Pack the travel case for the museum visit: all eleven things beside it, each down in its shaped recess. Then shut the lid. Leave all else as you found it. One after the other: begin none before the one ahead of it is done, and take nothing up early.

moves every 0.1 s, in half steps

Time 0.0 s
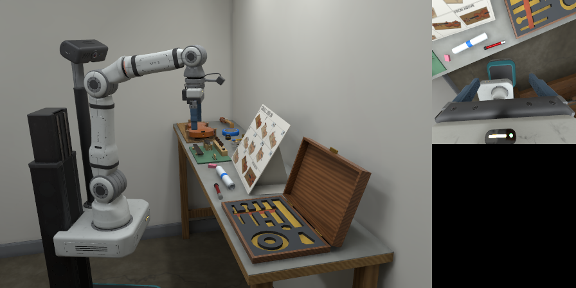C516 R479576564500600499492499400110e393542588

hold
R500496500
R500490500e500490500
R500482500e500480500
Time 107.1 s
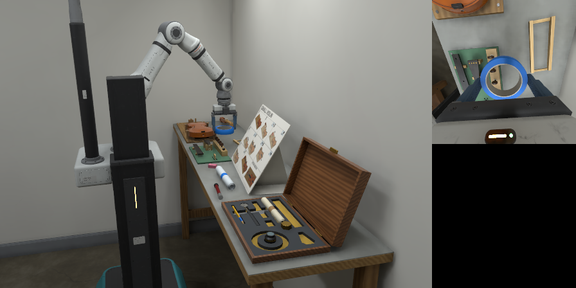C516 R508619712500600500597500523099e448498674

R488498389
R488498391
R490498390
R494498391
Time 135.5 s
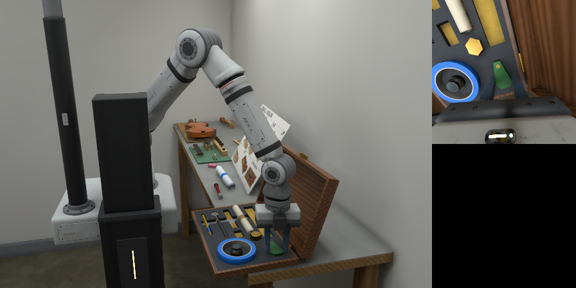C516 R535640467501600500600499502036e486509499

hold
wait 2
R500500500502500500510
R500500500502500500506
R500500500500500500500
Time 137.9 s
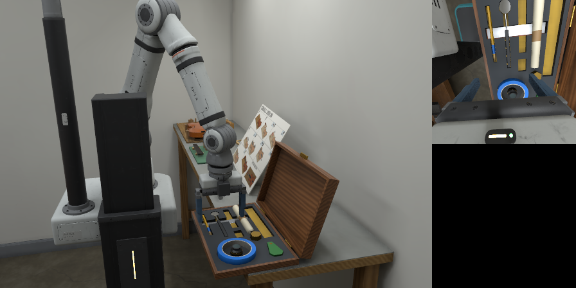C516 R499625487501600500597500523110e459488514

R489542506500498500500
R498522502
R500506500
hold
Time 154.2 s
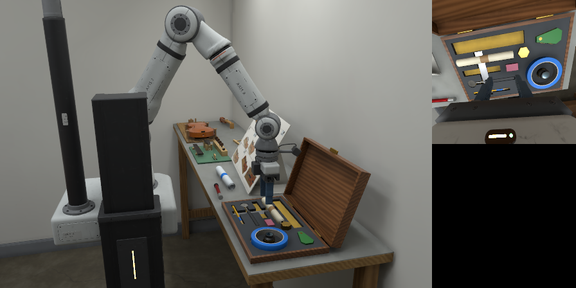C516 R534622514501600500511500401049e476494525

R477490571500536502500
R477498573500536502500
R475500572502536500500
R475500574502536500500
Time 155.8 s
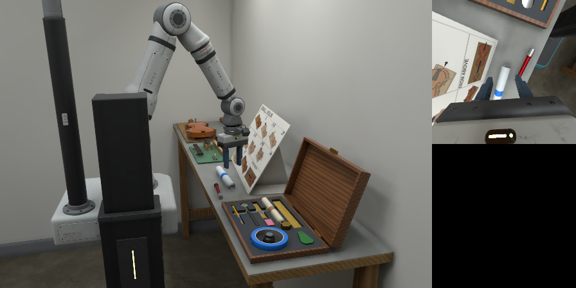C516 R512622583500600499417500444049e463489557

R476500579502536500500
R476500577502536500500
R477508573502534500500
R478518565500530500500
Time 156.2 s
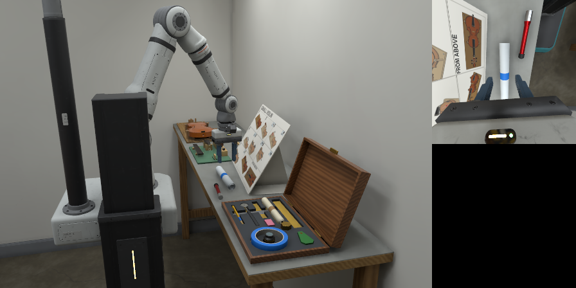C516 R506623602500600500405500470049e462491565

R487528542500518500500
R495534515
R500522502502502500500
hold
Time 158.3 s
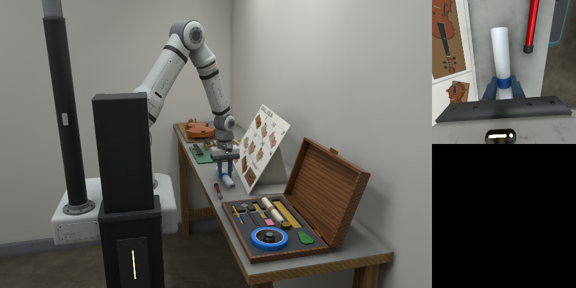C516 R505642605500600500403500475028e473501577

hold
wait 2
R500474500
R500444500
R502418492
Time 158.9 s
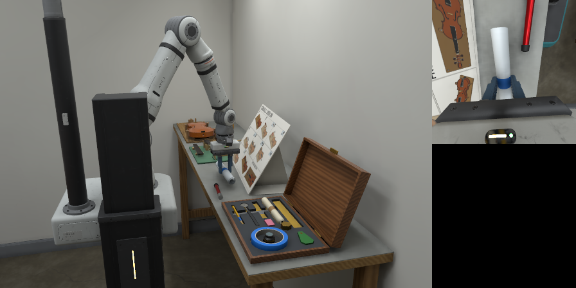C516 R505634605500600500403500475028e469498574

R506408481
R516422454
R525446428
R533472409
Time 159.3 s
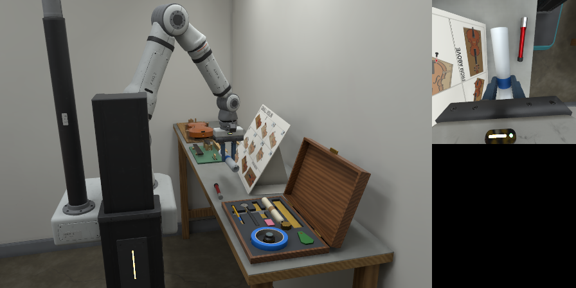C516 R508620596500600500403500475028e461490561

R536490403500502500500
R535500399
R537500399
R539500400
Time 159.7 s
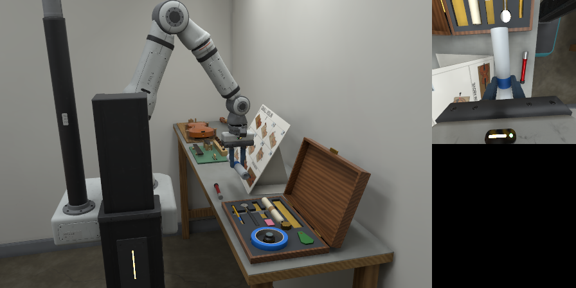C516 R517619572500600501403500476028e462488551

R539502400498502500500
R544502403
R550502406
R555502409498502500500
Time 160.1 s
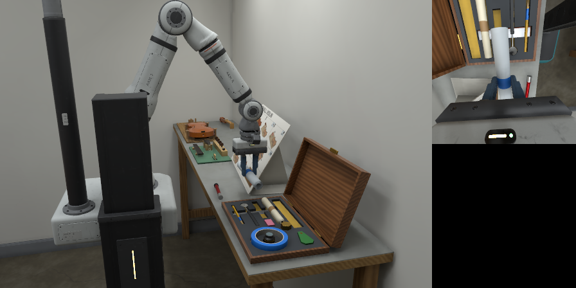C516 R526619551500600501403500477028e467489543

R561502412
R572502417
R577502424
R582508431
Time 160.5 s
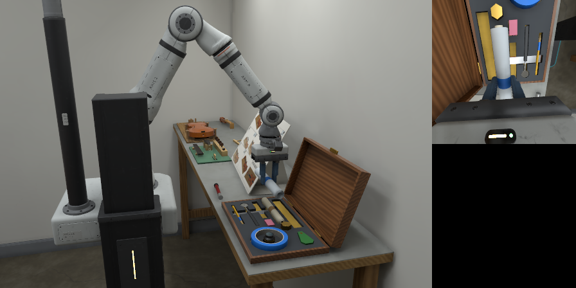C516 R541619533499600500403499478028e476493536

R580520439500502498500
R561544453
R539564471
R519562488498500500500
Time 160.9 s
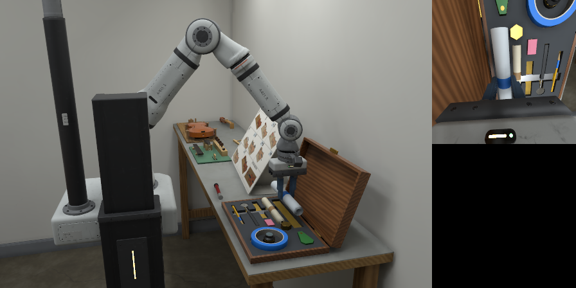C516 R553629524500600501402500479028e488502530

R507546497
R500524500
hold
hold
hold
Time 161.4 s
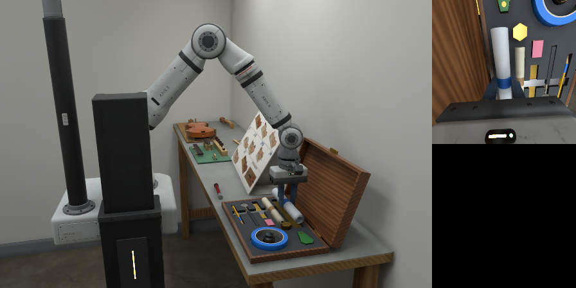C516 R553634524500600500402500479028e492505530

hold
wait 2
R500510500
R500520500
R500522500
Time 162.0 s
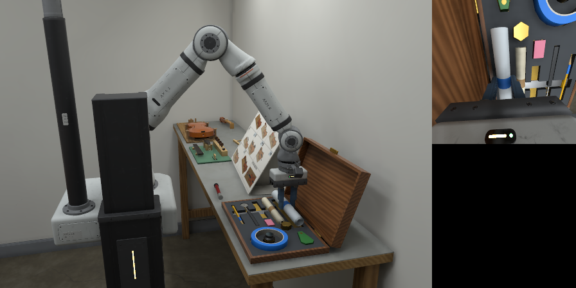C516 R553636524500600500402500479028e494506530

R500518500
R500516500
R500512500
R500506500
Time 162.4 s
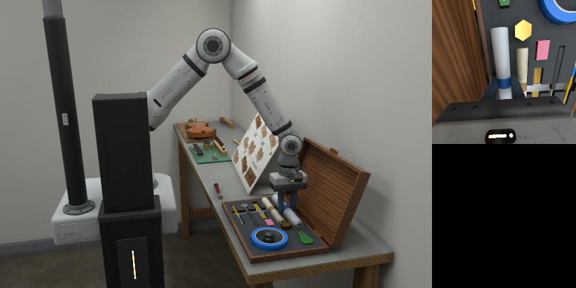C516 R553639524500600500402500479028e496508530

hold
R500502500
hold
R500502500500500500510
R500502500500500500506
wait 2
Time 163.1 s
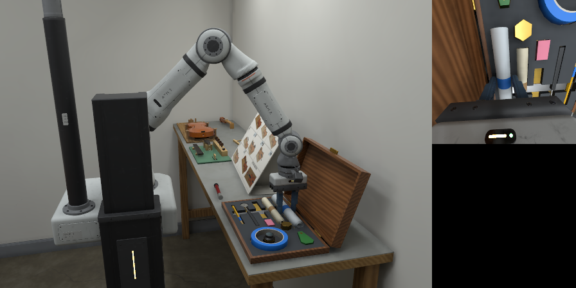C516 R553640524500600500402500479037e496509530

hold
hold
hold
hold
R500472500
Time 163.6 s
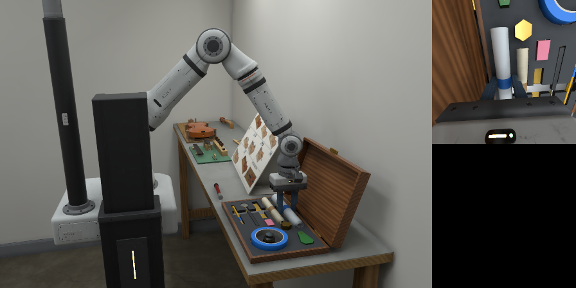C516 R553639524500600500402500479034e496509530

R498442502
R487420512
R472418527
R449440549500502502500
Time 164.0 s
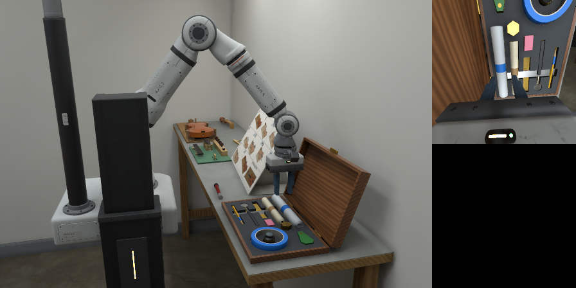C516 R550625526500600500402500479034e486500532

R427470565499502506500
R420490571499502506500
R420498573499504506500
R420500573499504506500
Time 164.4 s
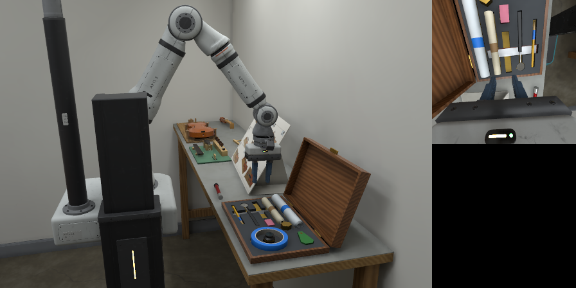C516 R532621544496600499402496481034e475493539

R420500573501502506500
R420500573501502504500
R418500573499504504500
R417500575499504506500
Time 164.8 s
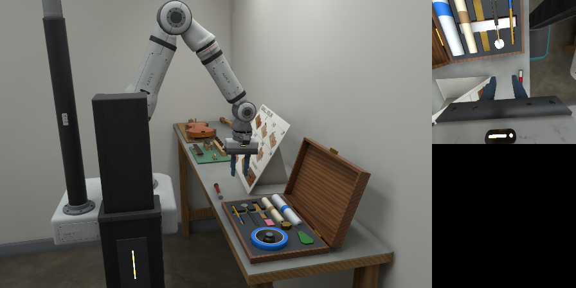C516 R514621560493600498402493483034e465489546

R420502573501502506500
R427516567501502506500
R440532555
R465540534
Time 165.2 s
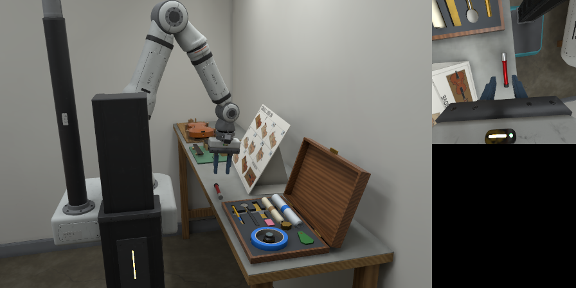C516 R500625573490600498402490484034e461488553

R487540514502502502500
R498524502
R500508500
hold
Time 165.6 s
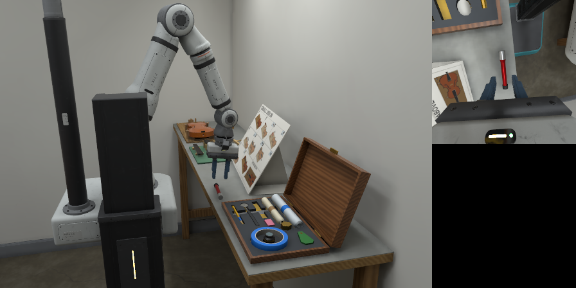C516 R499630574490599498402489485034e465490556

hold
hold
hold
R498522498
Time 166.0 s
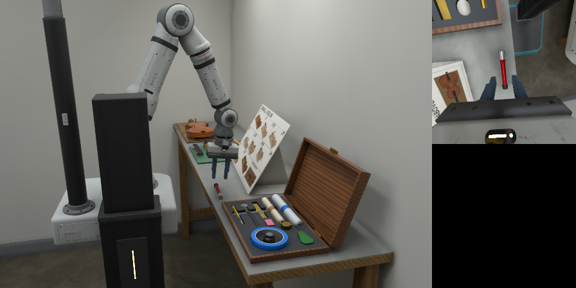C516 R499630574490599499402490485034e465490556

R499544496
R499552496
R496548497
R495540497
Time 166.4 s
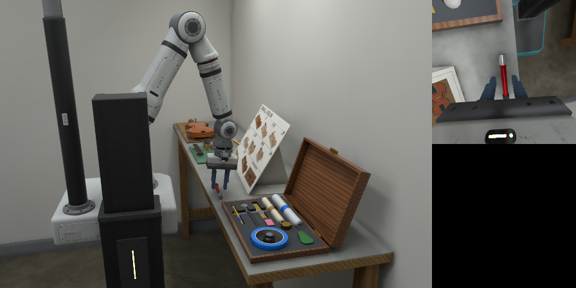C516 R499640573489599499402489485034e474495559

R498528500
R500512500
R500502500
hold
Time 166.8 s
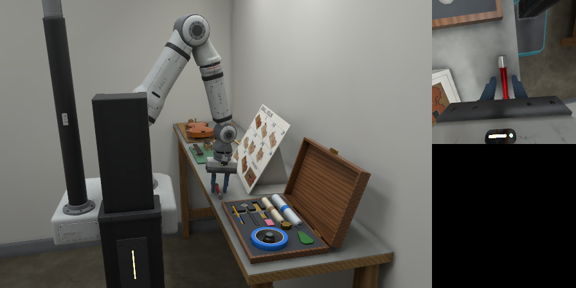C516 R498644573489599499402489485034e477498561

R500500500500500500466
hold
hold
hold
hold
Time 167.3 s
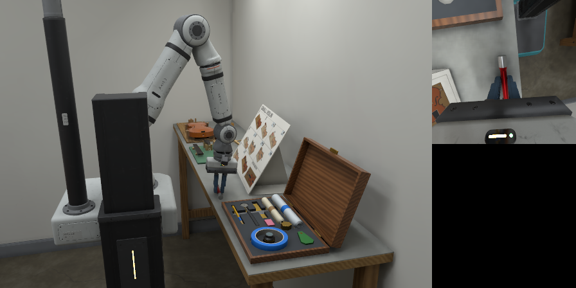C516 R498644573489599499402489485013e477498561

hold
hold
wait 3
R500474500
R500448500
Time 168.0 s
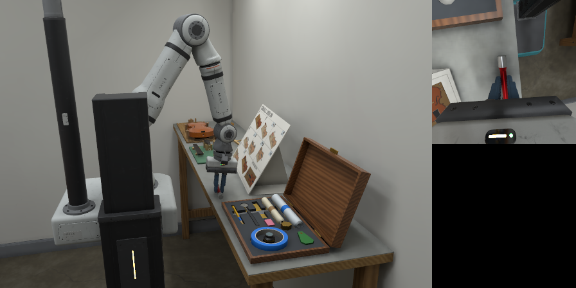C516 R498642573489599499402489485012e476496560

R501422496
R508412489
R524420470500498498500
R541440449501496496500
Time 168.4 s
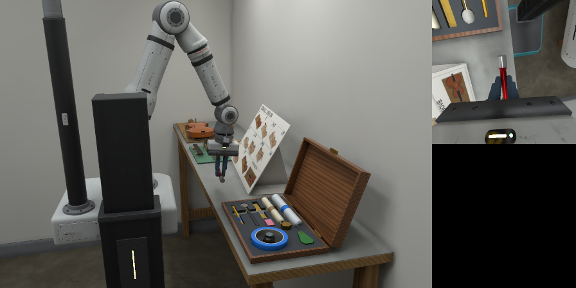C516 R500626571490600499402490485012e461488551

R555468432501496496500
R561490423499496496500
R564500419499498494500
R564502419499498494500
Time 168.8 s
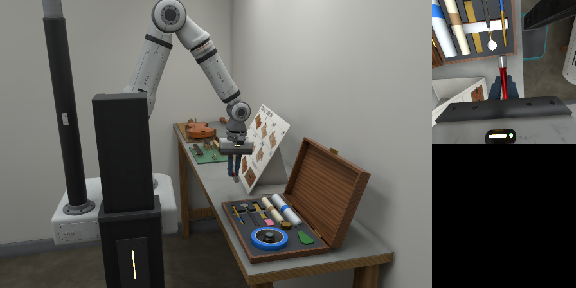C516 R513620554494600500402494482012e462487544

R564502419499496494500
R564504419499496494500
R561510421499496494500
R558522426501496494500
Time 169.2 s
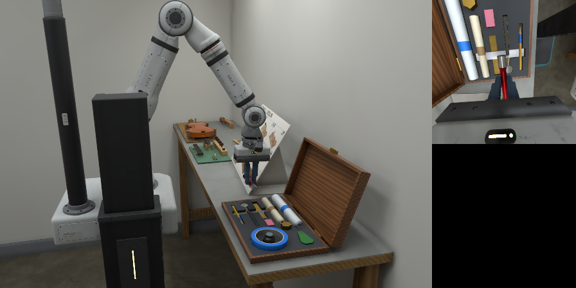C516 R526621536498600500402498479012e469490536

R541546447
R523564470498500498500
R510560490498500498500
R502544498
